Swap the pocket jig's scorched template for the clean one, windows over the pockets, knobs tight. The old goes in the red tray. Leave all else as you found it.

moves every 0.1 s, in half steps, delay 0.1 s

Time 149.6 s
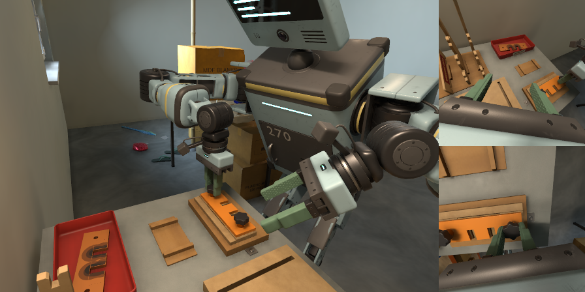C523 R499602408501600501451500587030e449539466 L521568341421560512515501599080e640547324

R500500500498600502500
R500500500498586502500e500494500
R500500500498568502500
R500500500498546500500
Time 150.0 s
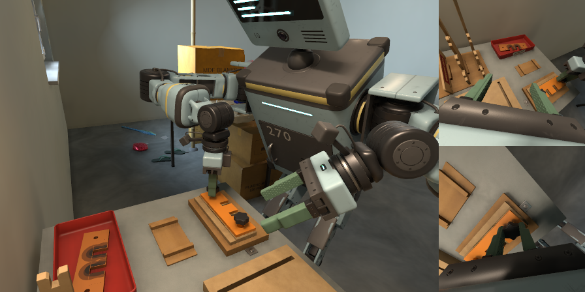C523 R500602408500600500515500599030e449539466 L521568341421560512515501599080e640547324

R500500500500528500500
R500500500500516500500
hold
hold
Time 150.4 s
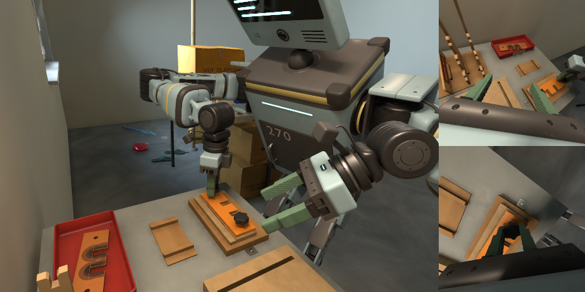C523 R500602408500600500527500596030e449538465 L521568341421560512515501599080e640547324

R500500500500508500520
hold
hold
hold
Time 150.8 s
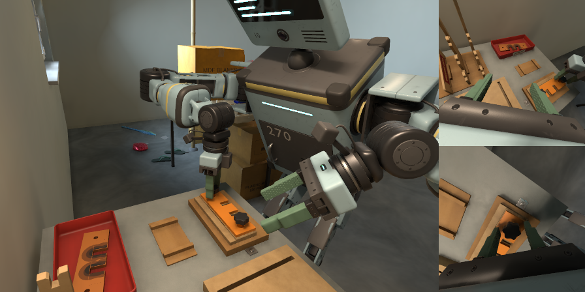C523 R500602408500600500529500596050e449538465 L521568342421560512515501599080e640547324

R500492500
R500480500
R494462500496496500500
R486442503492484500500
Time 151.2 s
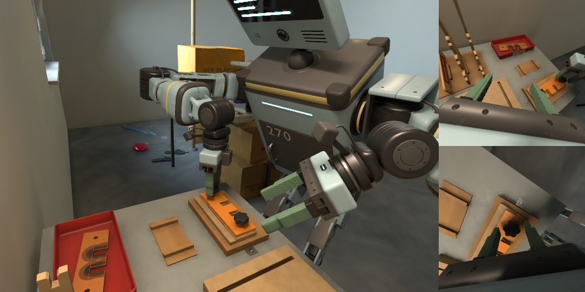C523 R499598408500600499529501596050e449536466 L521568341421560512515501599080e640547324

R470438507482464503506
R450452510472440505500
R436462513464424511511e476500611
R433468515463420518500e483506621
